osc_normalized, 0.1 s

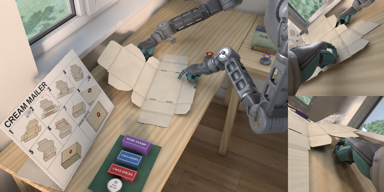R 594 -198 -14, 30 45 -84, 50 68 54, 0, tips 32 78 95, 29 110 122, 5 40 64, -10 37 59. L 325 -58 -2, 18 -2 -98, -98 4 -18, 0, tips 32 -78 94, 29 -110 121, 6 -40 64, -10 -38 59. Base. Camera 319 1049 873, 16 -74 -66, -98 -19 -2

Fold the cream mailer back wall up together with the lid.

[0.002, 0.006, 0.046, 0.027, -0.024, 0.041, 1.00, 0.000, 0.000, 0.000, 0.000, 0.000, 0.000, 0.000, 0.000, 0.000, 0.000, 0.000, 0.000, 0.000, 0.000, 0.000, 0.000, 0.000, 0.000, 1.00, 0.000, 0.000, 0.000, 0.000, 0.000, 0.000, 0.000, 0.000, 0.000, 0.000, 0.000, 0.000, 0.000, 0.000, 0.000]
